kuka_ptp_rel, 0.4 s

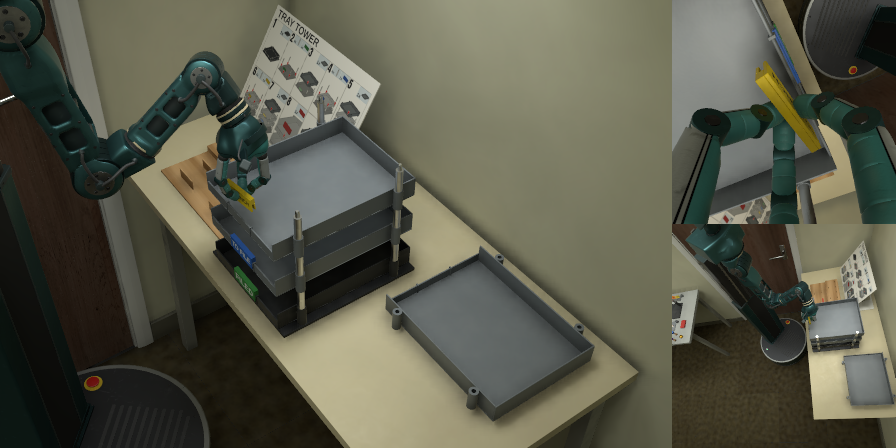R joints -25 6 127 -28 -103 -154, 396 89 274, -5 -6 -100, -96 28 3, 6, tips 0 -8 150, 15 9 154, -7 4 150. Torso joints 834. Base. Camera 695 -1142 1363, -7 73 -68, 100 10 0

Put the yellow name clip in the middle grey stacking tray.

PTP_REL {A1 2.77, A2 -2.05, A3 0.57, A4 1.94, A5 1.97, A6 -0.28}
GRIP(0.0)
